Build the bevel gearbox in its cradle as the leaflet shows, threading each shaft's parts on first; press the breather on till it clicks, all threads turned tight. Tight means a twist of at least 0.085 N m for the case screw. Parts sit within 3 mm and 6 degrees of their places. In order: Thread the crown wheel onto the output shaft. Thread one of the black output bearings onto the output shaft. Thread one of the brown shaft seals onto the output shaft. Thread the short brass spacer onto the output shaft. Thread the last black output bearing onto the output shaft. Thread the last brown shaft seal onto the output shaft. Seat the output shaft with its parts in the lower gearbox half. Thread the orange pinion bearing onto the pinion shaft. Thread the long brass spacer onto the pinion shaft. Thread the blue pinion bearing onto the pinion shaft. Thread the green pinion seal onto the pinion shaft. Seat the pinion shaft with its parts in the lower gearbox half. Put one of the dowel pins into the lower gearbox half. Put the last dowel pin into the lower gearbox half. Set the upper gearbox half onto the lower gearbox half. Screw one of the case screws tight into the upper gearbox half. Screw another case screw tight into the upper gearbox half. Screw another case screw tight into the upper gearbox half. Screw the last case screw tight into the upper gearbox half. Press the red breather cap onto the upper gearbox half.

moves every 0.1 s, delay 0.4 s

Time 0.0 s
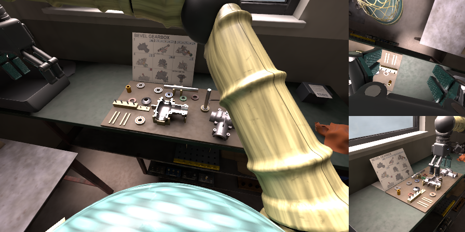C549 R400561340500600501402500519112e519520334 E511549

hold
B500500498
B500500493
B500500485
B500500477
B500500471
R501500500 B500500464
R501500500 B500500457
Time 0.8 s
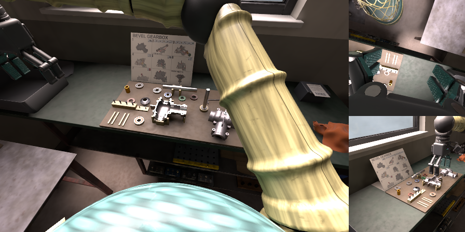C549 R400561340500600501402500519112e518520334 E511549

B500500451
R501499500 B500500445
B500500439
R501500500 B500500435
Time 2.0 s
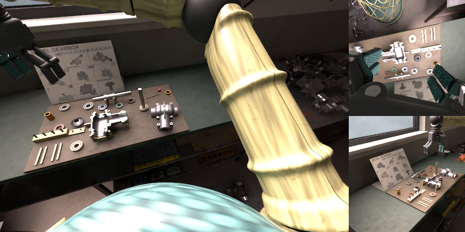C549 R400561341500600501402500519112e516520335 E511549

B500500419
B500500421
B500500423
B500500426
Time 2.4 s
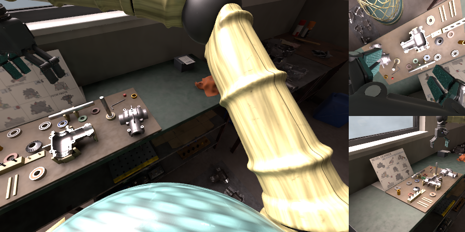C549 R400561341500600501402500519112e516520335 E511549

B500500429
B500500433
B500500438
B500500443
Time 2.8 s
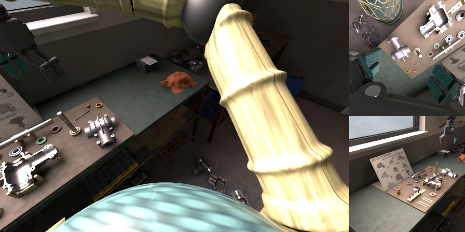C549 R400561341500600501402500519112e516520335 E511549

B500500448
R499500499 B500500455
B500500462
B500500468
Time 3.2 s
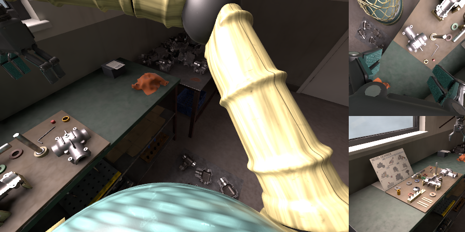C549 R400560341500600501402500519112e517520335 E511549

B500500475
B500500482
R499500499 B500500489
B499500496
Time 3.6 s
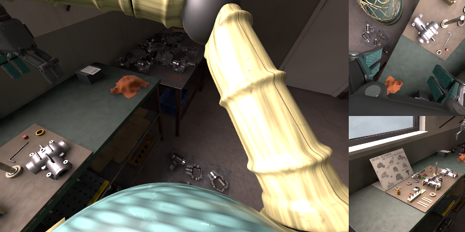C549 R400561341500600501402500519112e518520334 E511549

B492500500
B480500501
B468500501
B458500502
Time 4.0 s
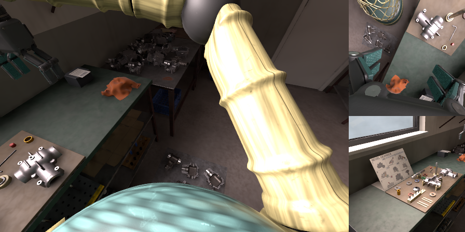C549 R400561340500600501402500519112e519520334 E511549

B450500502
B443500501
B438500501
B437500501
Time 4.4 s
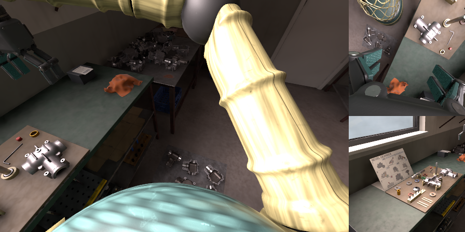C549 R400561340500600501402500519112e519520334 E511549

B438500501
B441500502
B447500502
B456500501
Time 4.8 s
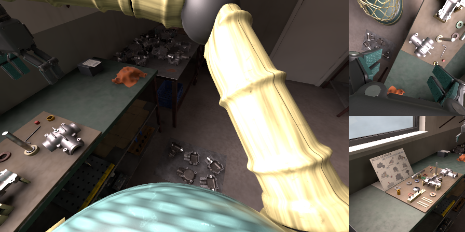C549 R400561340500600501402500519112e520520338 E511549

B466500500
B478500500
B490500501
B498500504
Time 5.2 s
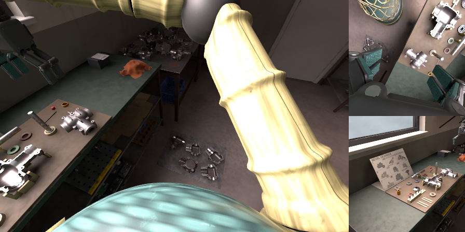C549 R400560341500600501402500519112e520520337 E511549

B501500510
B501500518
B500500526
R498500498 B500500534
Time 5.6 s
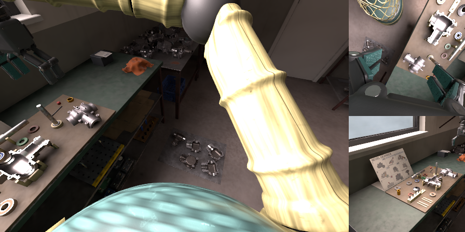C549 R400560341500600501402500519112e519520334 E511549

B501500541
B501500548
B500500554
B500500560
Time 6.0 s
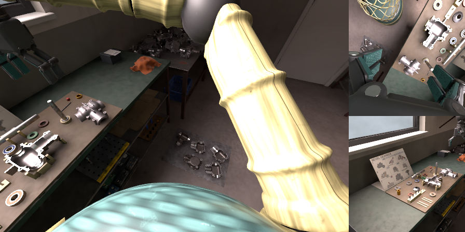C549 R400561340500600501402500519112e521520334 E511549

B500500565
R499500500 B500500570
B500500574
B500500577
